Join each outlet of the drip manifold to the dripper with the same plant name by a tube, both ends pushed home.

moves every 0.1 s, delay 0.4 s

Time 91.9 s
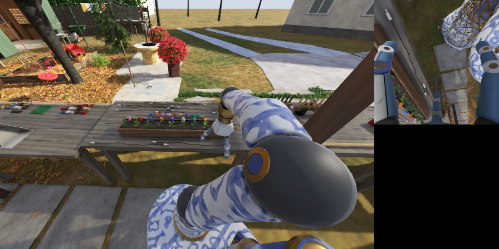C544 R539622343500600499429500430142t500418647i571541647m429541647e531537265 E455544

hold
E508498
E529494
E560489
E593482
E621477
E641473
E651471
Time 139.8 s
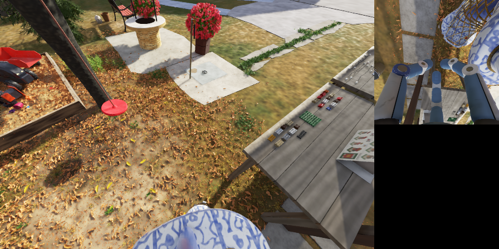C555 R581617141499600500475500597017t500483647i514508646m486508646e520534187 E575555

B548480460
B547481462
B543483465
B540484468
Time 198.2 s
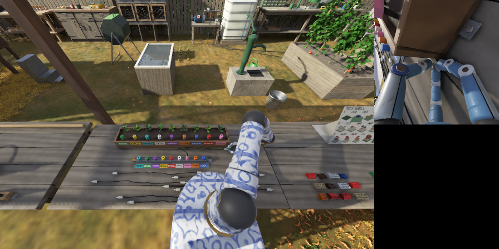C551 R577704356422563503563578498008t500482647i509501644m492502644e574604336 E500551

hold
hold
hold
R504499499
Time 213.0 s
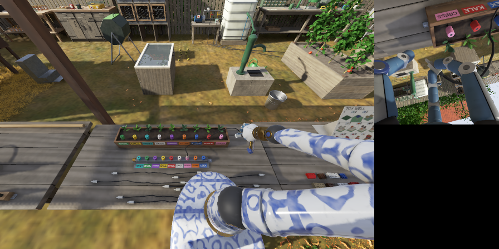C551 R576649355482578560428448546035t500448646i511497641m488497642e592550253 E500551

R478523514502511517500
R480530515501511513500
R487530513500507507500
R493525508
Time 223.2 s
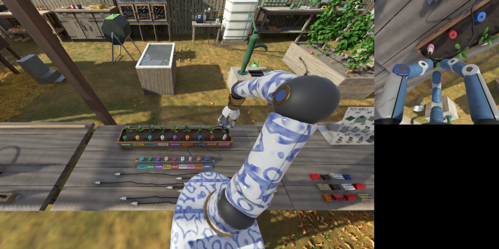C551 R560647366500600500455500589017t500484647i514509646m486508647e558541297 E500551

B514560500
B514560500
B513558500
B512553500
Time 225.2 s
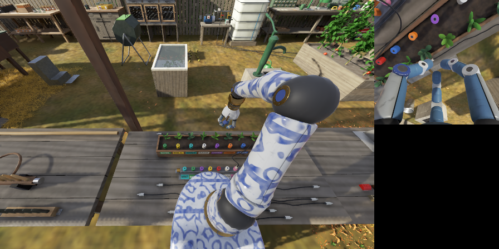C551 R560647366500600500455500589017t500484647i514509646m486508647e558541297 E500551

R458503510504536501500
R457502509509538501500
R456501509512540502500
R456500509514539504500
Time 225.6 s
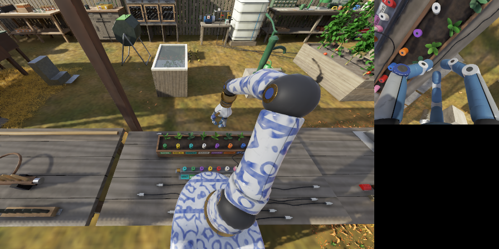C551 R549648369495600494477505597017t500484647i514509646m486508647e555544304 E500551

R455500509516538505500
R453499510516535508500
R453499510514532511500
R454500510511528515500
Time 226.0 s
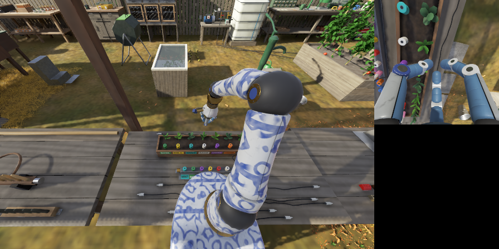C551 R531650374492600505531497595017t500484647i514509646m486508647e545542302 E500551

R454501511508523518500
R455504511503519521500
R456511512497515523500
R457524513489510526500
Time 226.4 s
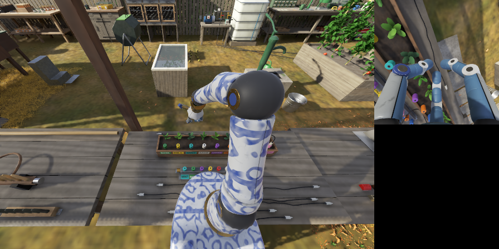C551 R511649379493595531576485563017t500484647i514509646m486508647e532539298 E500551

R458535514483505529500
R459539515477502530500e552560569
R460540515474500530500e547576566
R462542514475501527500e529583556
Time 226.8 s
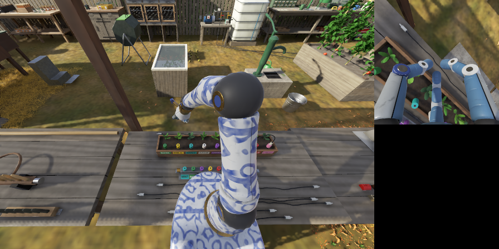C551 R489652384478589541595509531017t500484647i514509646m486508647e527542303 E500551

R465544512478501522500
R476538506486501513500
R487529502
R495515500500500502500
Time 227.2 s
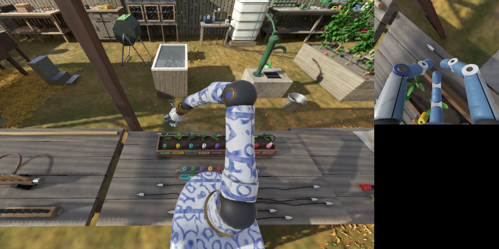C551 R469668389445582515583553515017t500484647i514509646m486508647e542565329 E500551

hold
hold
hold
hold
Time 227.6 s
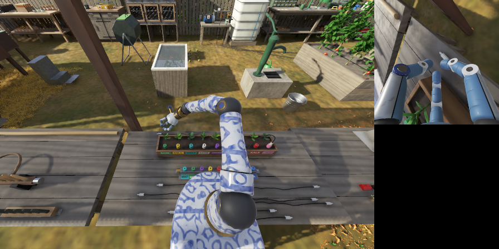C551 R457683391430571499571570500017t500484647i514509646m486508647e543590341 E500551

hold
hold
R500499499
hold
R500499500
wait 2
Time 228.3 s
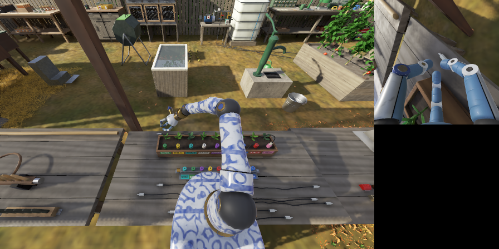C551 R457684392429571500571571500017t500484647i514509646m486508647e544592341 E500551

R495507498
R490516497500501500500
R485523496
R483526496500502500500
R485526496
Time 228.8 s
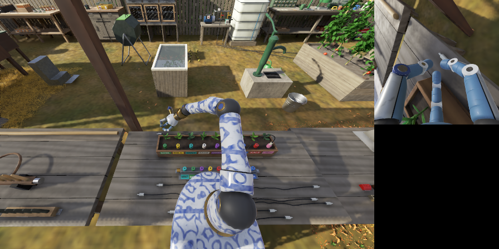C551 R457684391429571500571571500017t500484647i514509646m486508647e544591341 E500551

R489524497
R494519498
R498514500
R499509500
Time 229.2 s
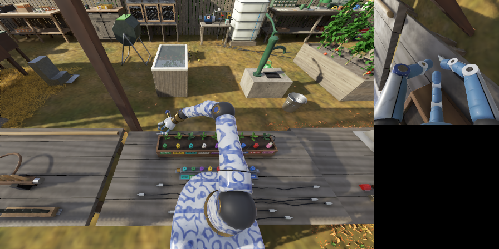C551 R452692390429571500571571499017t500484647i514509646m486508647e539598343 E500551

R500506500
R500503500
Ri501501501
hold
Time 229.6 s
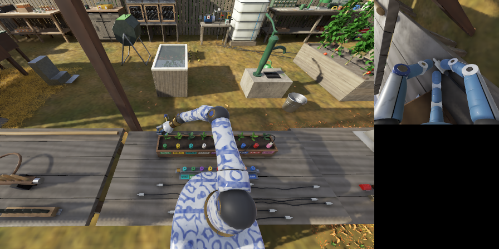C551 R448702389429571501571571498017t500484647i514509646m486508647e536605344 E500551

Ri501502501m500503501
Rt500490500i490496498m511496498
Rt500472501i480490488m520491488
Rt500471501i481491488
Rt500474499i482494488m517495488
Ri483499491m516499492
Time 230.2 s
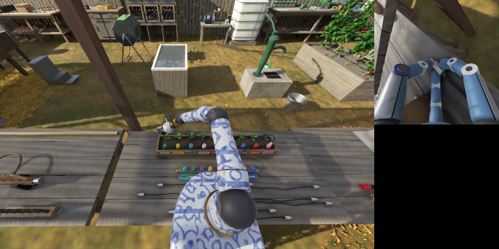C551 R448703389429571501571571498015t500484647i514506646m486506646e536606345 E500551

Rm516501493
hold
Rt500499500m517500492
hold
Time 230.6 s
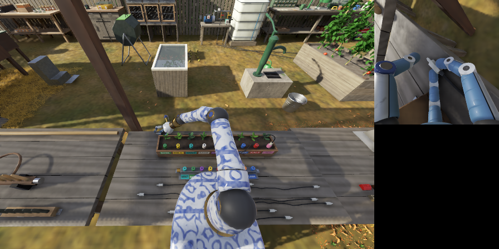C551 R448703389429571501571571498030t500455648i512500644m488499644e536606344 E500551

hold
Ri480494486m520495486
Ri479494485m521494485
hold
Ri480498487m520498488
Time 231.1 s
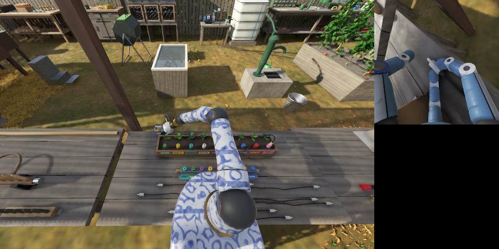C551 R448703389429571501571571498035t500448646i512501644m488501644e536606344 E500551

Ri480499488m520500489
hold
hold
hold
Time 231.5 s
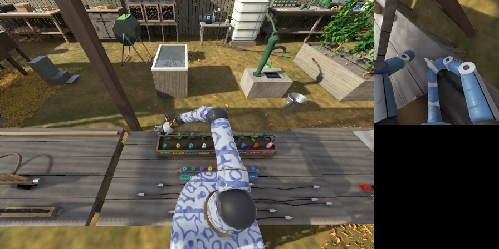C551 R448703389429571501571571498035t500448646i512497642m488497642e536606344 E500551

hold
R500484500
R500466500501500500500
R500452499505495498500
R499447499509490495500
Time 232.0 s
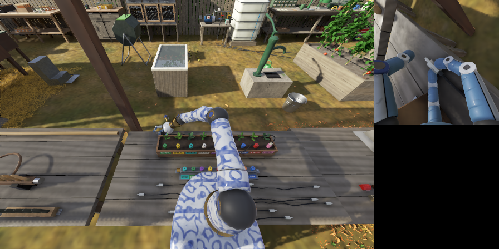C551 R448703389429571501571571498035t500448646i512498642m489497642e536606344 E500551

R497448500513485493500e491457486
R496451500517481491500e489462485
R497456499519479490500e486464484
R497459499519479490500e486467483
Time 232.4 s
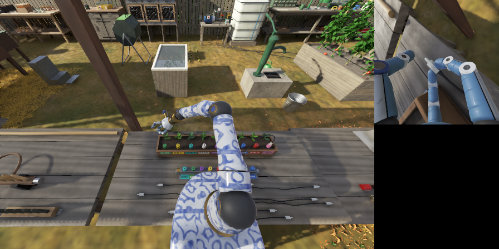C551 R448688389431572502572569505035t500448646i512498642m489497642e537596343 E500551

R496461499519479490500
R496461499519479490500
R496459499518479490500
R496457499518480490500
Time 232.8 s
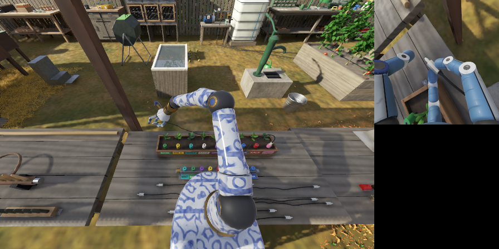C551 R447668389440580503573553542035t500448646i512498642m489497642e532578336 E500551

R495457498519480490500
R495456498519479490500
R494454498519479490500
R493453499519479490500
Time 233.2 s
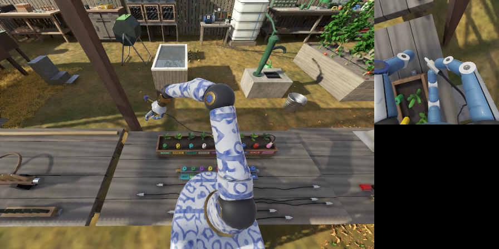C551 R446651389450586510561526575035t500448646i512498642m489497642e527566328 E500551

R491452497518479489500
R490451497518479489500
R490451497519479489500
R490450497519479490500
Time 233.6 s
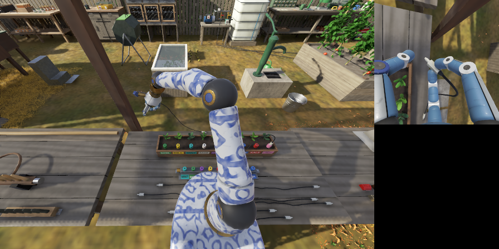C551 R444635389458589519539499592035t500448646i512498642m488497642e524556319 E500551

R486450496518479490500e495494490
R481452495515481491500
R478452495510488494500
R476454494505495498500
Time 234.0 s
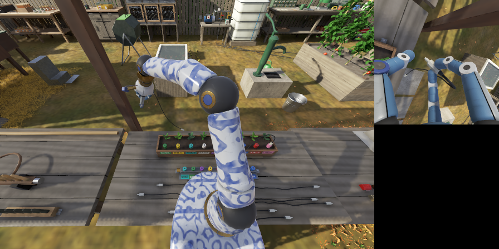C551 R440611388464587533501465594035t500448646i512498642m488497642e521550311 E500551

R477463494
R480474495500500500500
R486485497
R492492498
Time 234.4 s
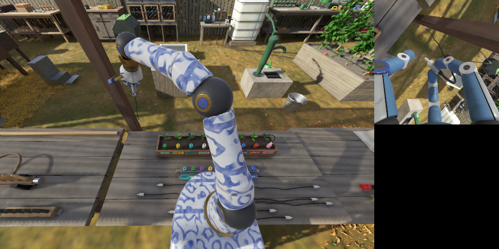C551 R432589386465584541476449583035t500448646i512498642m488497642e516549308 E500551

R497496499
R499499500
hold
hold
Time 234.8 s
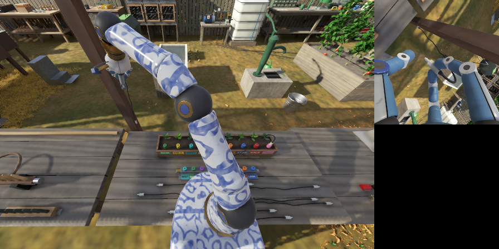C551 R424580384465584541475449583035t500448646i512498642m488497642e505555309 E500551

hold
hold
hold
hold
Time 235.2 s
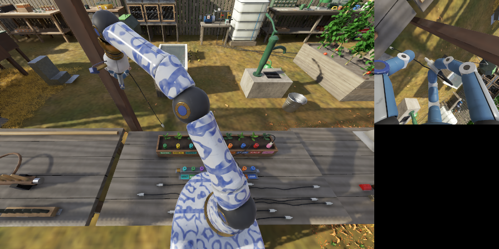C551 R424579384465584541476449583035t500448646i512498642m488497642e504556309 E500551

hold
hold
hold
hold
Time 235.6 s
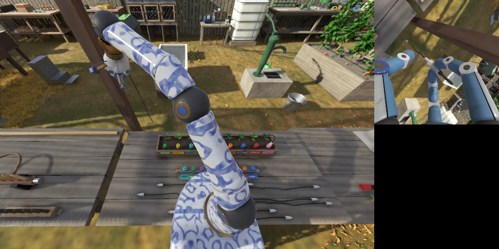C551 R424579384465584541476449583035t500448646i512498642m488497642e504556309 E500551

hold
hold
hold
hold
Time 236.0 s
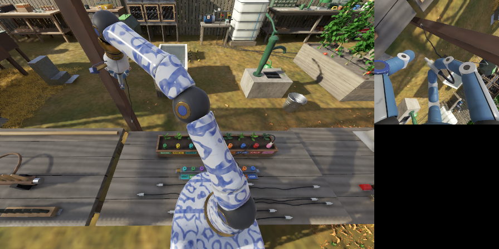C551 R424579384465584541476449583035t500448646i512498642m488497642e504556309 E500551

hold
B497500500
B488500500
B476500500
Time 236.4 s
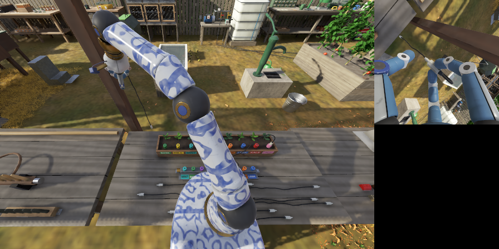C551 R424579384465584541476449583035t500448646i512498642m488497642e504556309 E500551

B463500500
B452501500
B444501499
B439501499
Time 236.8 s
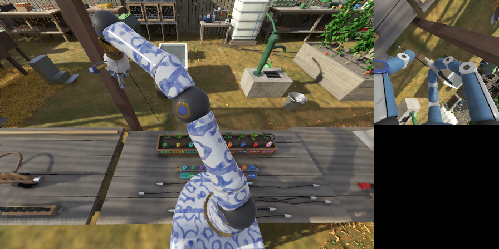C552 R424580384465584541476449583035t500448646i512498642m488497642e504555310 E500551

B436500500
B436500500
B440501500
B445501500
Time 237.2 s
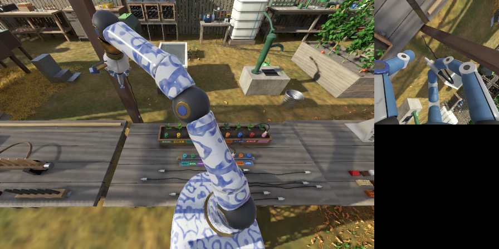C551 R424579384465584541476449583035t500448646i512498642m488497642e504556313 E500551

B454501500
B464500499
B476500499
B488500500
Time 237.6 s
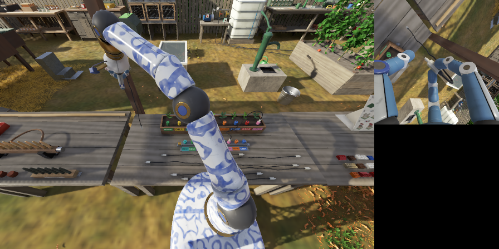C551 R424579384465584542476449583035t500448646i512498642m488497642e504556313 E500551

hold
hold
hold
hold
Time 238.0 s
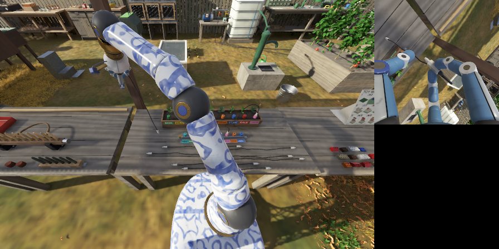C551 R424579384465584542476449582035t500448646i512498642m488497642e504555311 E500551

hold
hold
hold
hold
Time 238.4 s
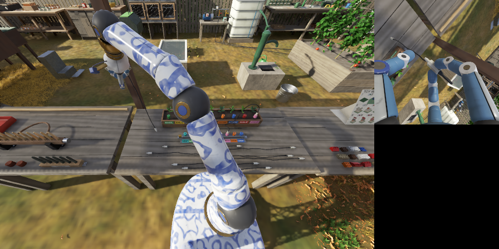C551 R424579384465584541476449583035t500448646i512498642m488497642e504556309 E500551

hold
hold
hold
hold
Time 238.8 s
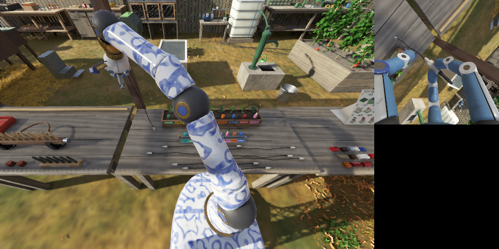C551 R424579384465584541476449583035t500448646i512498642m488497642e504556309 E500551

hold
hold
hold
hold
